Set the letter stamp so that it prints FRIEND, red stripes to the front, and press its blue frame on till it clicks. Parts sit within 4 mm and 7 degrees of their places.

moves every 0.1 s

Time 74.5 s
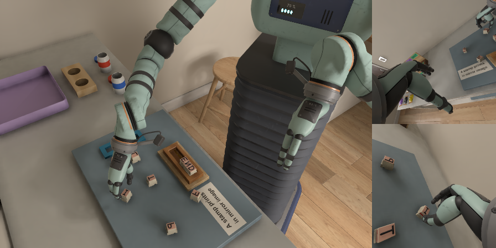C546 R458665353500600500459500409021t513516604i513562605m505537562e478614447 L554618350500600500552500585081t513510603i518411604m503410605e631602343

hold
R502501501t500505500i500495500
R503504502500501501500
R503508502500502501500
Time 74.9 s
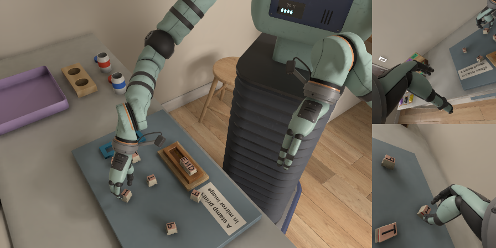C546 R458666354499600500458500409016t513519604i513559606m505537562e479614448 L554618350500600500552500585081t513510603i518411604m503410605e631602343

R502510501t500504500i500495500
R501508501t499504500i499495500
R501503501t500504500i500495500
R501500501t500504500i500494500
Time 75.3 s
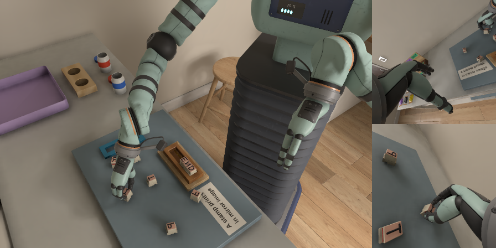C546 R459670354499600500457500410010t513523604i513554606m505537562e480615447 L554618350500600500552500585081t513510603i518411604m503410605e631602343

Rt500501500i500497499
Rt501507498i501491497m500500499
Rt501514496i502486495m500500497
R501495501t502516495i503485495
